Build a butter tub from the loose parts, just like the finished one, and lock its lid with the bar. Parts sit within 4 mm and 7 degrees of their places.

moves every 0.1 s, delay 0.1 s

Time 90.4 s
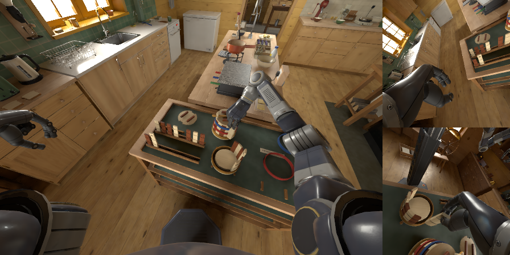C552 R557632353499600501429500429005t515537624i524556625m507557625r490542556l478542551e589587301 L392581299500600500500500400023t515472624i524434625m506435625r490460566l479461559e381594233 E500552

R504543499500469498500
R501536499500478499500
R500523498500488499500
R501510498501495499500
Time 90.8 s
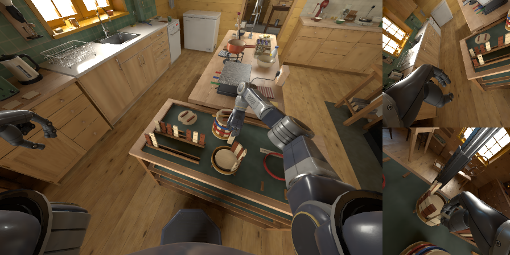C552 R561649354499600500467500406005t515537624i524556625m507557625r490542556l478542551e578586307 L392581299500600500500500400023t515472624i524434625m506435625r490460566l479461559e381594232 E500552

hold
hold
hold
hold
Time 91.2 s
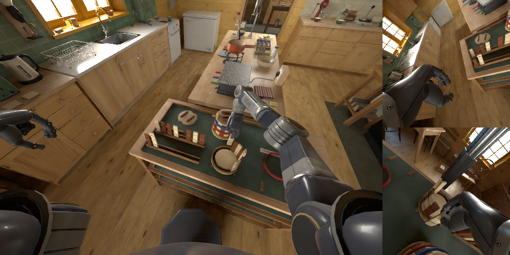C552 R561652354500600501471501404005t515537624i524556625m507557625r490542556l478542551e576586308 L392581299500600500500500400023t515472624i524434625m506435625r490460566l479461559e381594233 E500552

hold
R499499498
R499499498
hold
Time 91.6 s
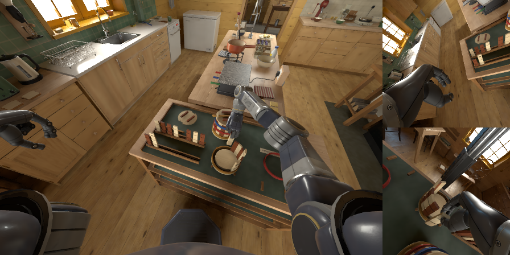C552 R560652354500600501471501404005t515537624i524556625m507557625r490542556l478542551e576586308 L392581299500600500500500400023t515472624i524434625m506435625r490460566l479461559e381594233 E500552

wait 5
Rt502511496i498493497r500501500
R500499496499501501500
R499499492496503503500
R498500489494503503500
